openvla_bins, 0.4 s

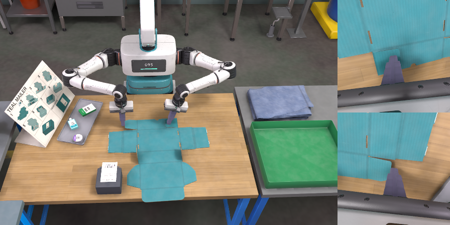R -268 63 1911, -4 67 74, -100 4 -9, 0. L 2 56 1937, -28 66 69, -96 -12 -26, 0. Base. Camera 1491, 2 -67 -74

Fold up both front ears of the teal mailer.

137 117 117 128 128 128 0 128 128 128 128 128 128 1 128 128 128
